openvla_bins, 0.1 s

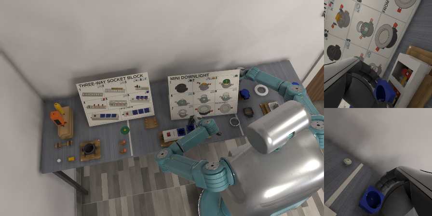R 500 -192 1782, -11 50 86, -9 -86 50, 67, tips 15 6 124, 21 88 125, 4 88 125. L 175 116 1548, -39 53 75, 8 84 -54, 44, tips 15 -15 125, 21 -74 125, 4 -74 125. Base. Camera 1498, -4 -49 -87

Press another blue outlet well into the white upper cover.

128 128 128 128 128 128 178 128 128 128 128 128 128 128 128 128 128 129 130 128 128 128 79 128 128 128 128 128 128 128 128 128 128 128 128
